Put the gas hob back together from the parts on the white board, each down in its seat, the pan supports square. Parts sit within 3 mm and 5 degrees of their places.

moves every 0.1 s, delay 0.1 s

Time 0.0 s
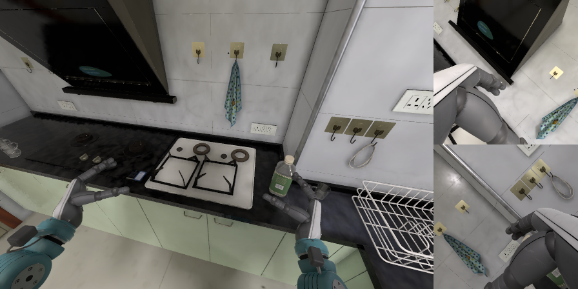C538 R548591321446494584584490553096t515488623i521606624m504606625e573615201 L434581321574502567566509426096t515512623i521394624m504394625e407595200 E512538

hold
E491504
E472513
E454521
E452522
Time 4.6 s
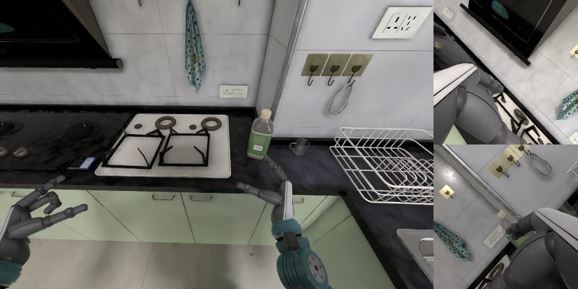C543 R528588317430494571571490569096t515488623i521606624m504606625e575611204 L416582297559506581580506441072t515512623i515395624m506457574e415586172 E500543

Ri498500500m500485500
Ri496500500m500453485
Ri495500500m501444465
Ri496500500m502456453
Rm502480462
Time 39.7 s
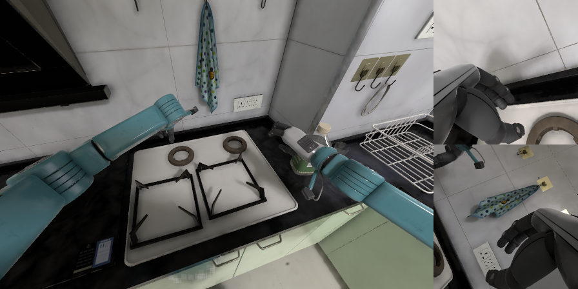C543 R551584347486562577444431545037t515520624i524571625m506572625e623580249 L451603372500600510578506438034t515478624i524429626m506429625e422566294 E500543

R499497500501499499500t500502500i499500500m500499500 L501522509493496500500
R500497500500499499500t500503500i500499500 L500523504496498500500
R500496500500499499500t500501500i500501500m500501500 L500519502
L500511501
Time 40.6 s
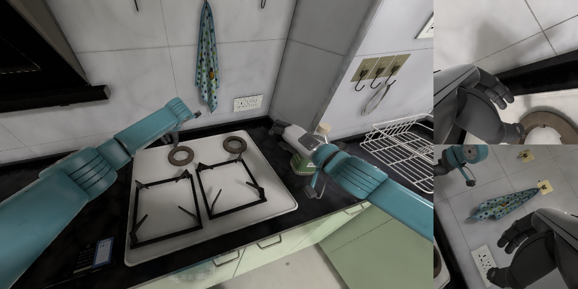C543 R551582347486562578442432544034t515522624i524571625m506572625e624578250 L452614375500600500581500441034t515478624i524429626m506429625e434566297 E500543

L500519498
L500517498
L500515499
L500512500
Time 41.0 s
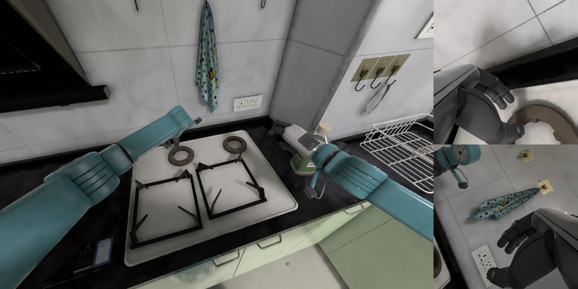C543 R551582347486562578442432544034t515522624i524571625m506572625e624578250 L452621374500600501582500442034t515478624i524429626m506429625e435569296 E500543

L500507500
hold
hold
hold
hold
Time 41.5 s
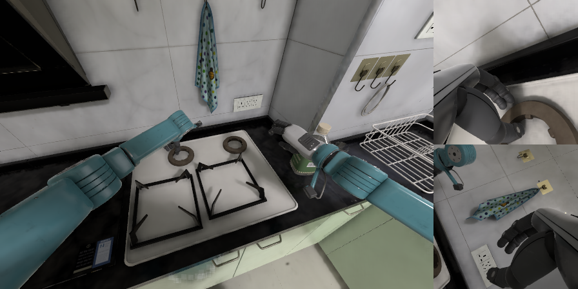C543 R551582347486562578442432544034t515522624i524571625m506572625e624578250 L452624374500600501582500442034t515478624i524429626m506429625e435570296 E500543

Lt500495500i500506500m500505500
hold
Li500506500m500505500
Lt500495500i500506500m500505500
Lt500495500i500506500m500505500
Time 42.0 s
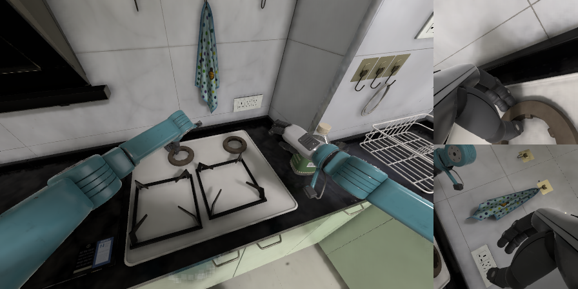C543 R551582347486562578442432544034t515522624i524571625m506572625e624578250 L452624374500600501582500442025t515474625i524435626m506434625e435570296 E500543

Lt500495500i500506500m500505500
Lt500495500i500501500m500505500
Lt500499499m500505500
Lt500497499i500504499m500501500
Lt500489497i499508498m500504498
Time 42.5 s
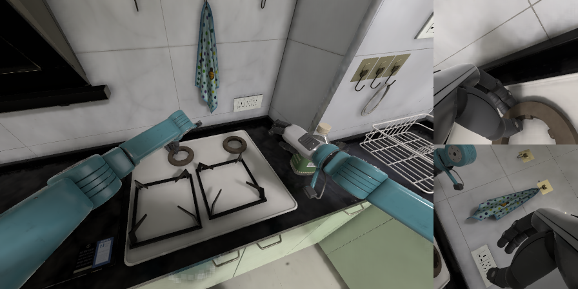C543 R551582347486562578442432544034t515522624i524571625m506572625e624578250 L452623374500600501582500442018t516472625i524438626m506440626e435570296 E500543

Lt501480494i498511496m500507496
Lt502474491i497513495m499510495
hold
Lt502476492i498512496m499509496
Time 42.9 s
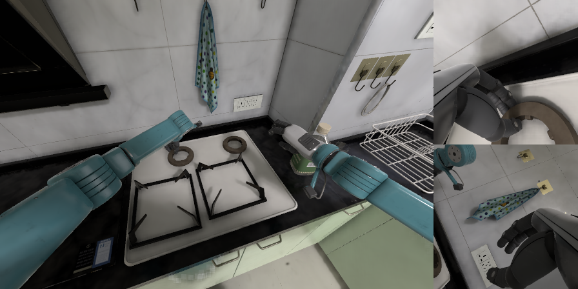C543 R551582347486562578442432544034t515522624i524571625m506572625e624578250 L452624374500600501582500442015t515470624i523440626m506440625e435570296 E500543

L500496500e498495503
L500487500499499500500
L500475501
L501465500500500500500
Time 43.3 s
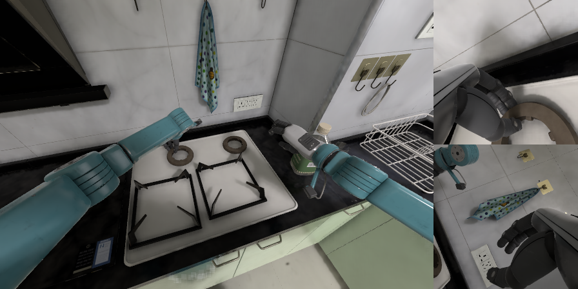C543 R551582347486562578442432544034t515522624i524571625m506572625e624578250 L452618374500600500582500443015t515470624i524441626m506440625e434567297 E500543

L497461496500502500500
L490462491500504500500
L482470485500506500500
L477482480499508500500
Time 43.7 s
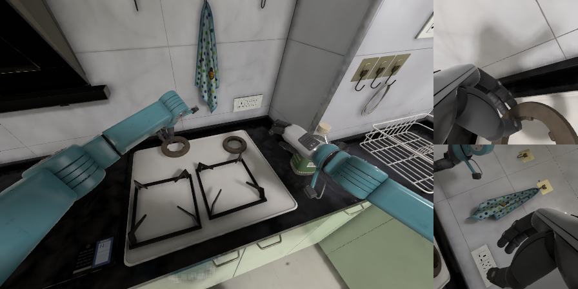C543 R551582347486562578442432544034t515522624i524571625m506572625e624578250 L448603370499600501579501439015t515470624i524441626m506440625e424564296 E500543

L477492479499509500500
L481497483499507499500
L488498489499505499500e479499492
hold
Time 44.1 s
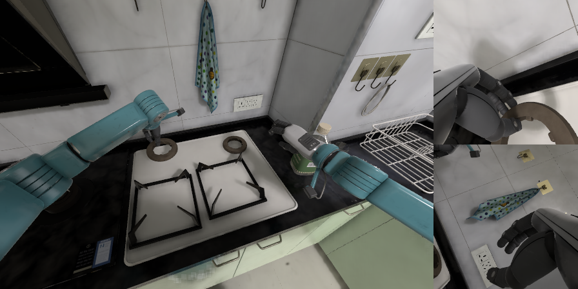C543 R551582347486562578442432544034t515522624i524571625m506572625e624578250 L441601363500600500572500431015t515470624i524441626m506440625e413565291 E500543

hold
hold
hold
B500500504
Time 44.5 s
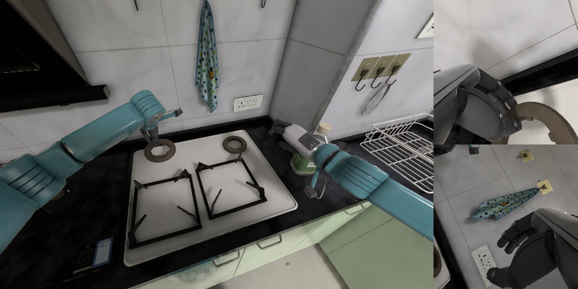C543 R551582347486562578442432544034t515522624i524571625m506572625e624577250 L440601362500600500571500430015t515470624i524441626m506440625e410564290 E500543

B500500514
B500499529
B499499544
B499499555
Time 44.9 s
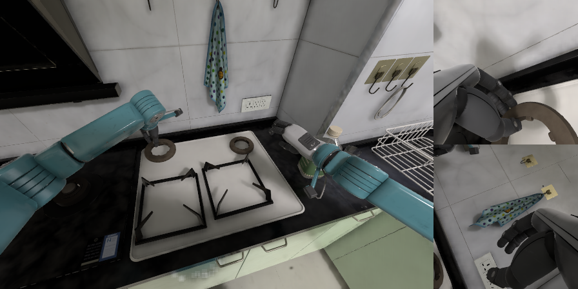C543 R551582347486562578442432544034t515522624i524571625m506572625e624577250 L440601362500600500572500430015t515470624i524441626m506440625e410564290 E500543

B499498563
B499497568
B499498569
Lt504476492 B499498565
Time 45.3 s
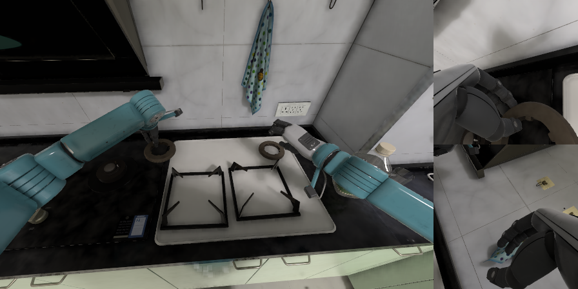C543 R551582347486562578442432544034t515522624i524571625m506572625e624577250 L440601363500600500572500430015t515470624i524441626m506440625e410564290 E500543

B500498559
B500498550
B500499537
B499500522
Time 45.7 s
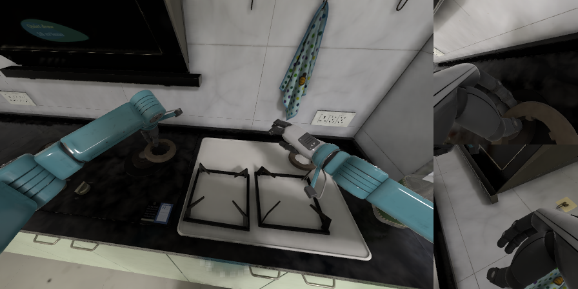C543 R551582347486562578442432544034t515522624i524571625m506572625e624577250 L440601362500600500571500430015t515470625i524441626m506441625e410564290 E500543

B499500508
hold
hold
hold
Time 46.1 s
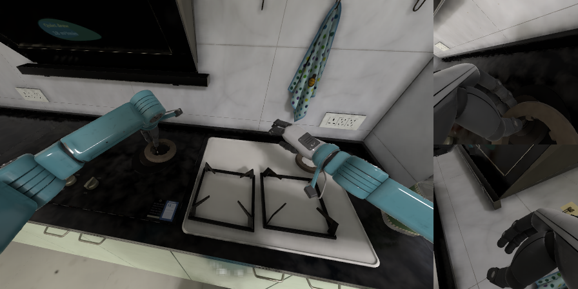C543 R551582347486562578442432544034t515522624i524571625m506572625e624577250 L440601362500600500572500430015t516470625i524441626m506441625e410564290 E500543

hold
hold
R501500500499500500500
R506503503496500499500
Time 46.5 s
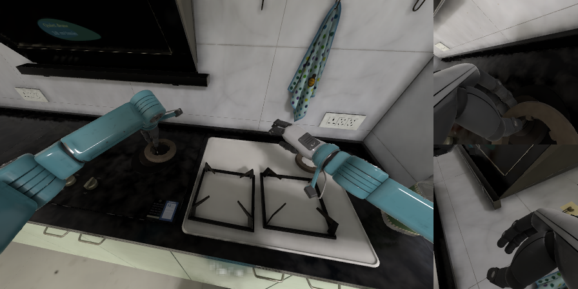C543 R551582347486562577442432544034t515522624i524571625m506572625e624577250 L440601363500600500572500430015t516470625i524441626m506441625e410564290 E500543

R512506507492500498500
R519509512488500498500
R524511514485500498500
R526512514483500497500
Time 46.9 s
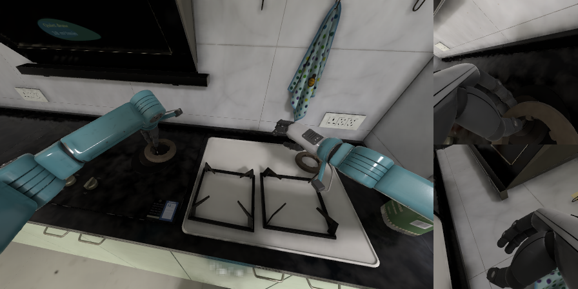C543 R558586351488574566440442554034t515522624i524571625m506572625e628566254 L440601363500600500572500430015t516470625i524441626m506441625e410564290 E500543

R527512515482500497500
R527512515482500497500
R527512515483500497500
R526512515483500497500
